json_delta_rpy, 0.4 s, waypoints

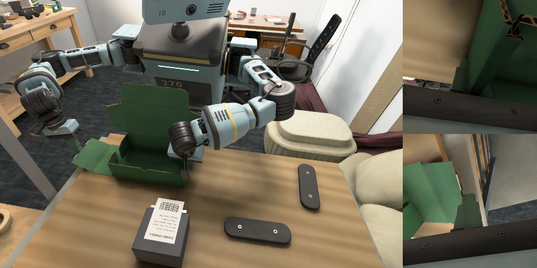R 509 -292 54, -1 26 -97, 4 -97 -26, 0. L 458 118 41, -40 -1 -92, 3 -100 0, 10. Base. Camera 954 248 627, -74 -13 -66, -20 98 3

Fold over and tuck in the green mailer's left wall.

{"right": {"position": {"x": 0.3, "y": 25.5, "z": -5.7}, "rotation": {"roll": 18.7, "pitch": 0.5, "yaw": -0.1}}, "left": {"position": {"x": -2.7, "y": -1.0, "z": -10.3}, "rotation": {"roll": -0.2, "pitch": 3.3, "yaw": -0.6}, "grip": 0.07}}
